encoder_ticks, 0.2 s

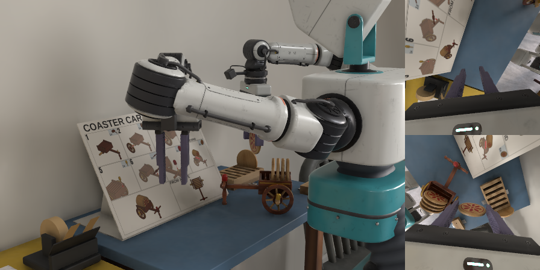R joints 110 37 -94 102 -73 94 10, 440 -146 168, 2 0 -100, 83 -56 1, 80. L joints 119 56 -106 115 -72 91 -3, 400 250 148, 0 0 -100, -86 -51 0, 40. Torso joints 283. Camera -361 1077 492, 62 -76 -21, -78 -63 -1
3303,2468,980,3213,1214,3117,2159,80,3405,2690,840,3351,1227,3084,2009,40,283

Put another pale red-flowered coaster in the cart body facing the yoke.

3338,2421,993,3269,1263,3105,2423,67,3405,2690,839,3352,1227,3084,2009,40,283
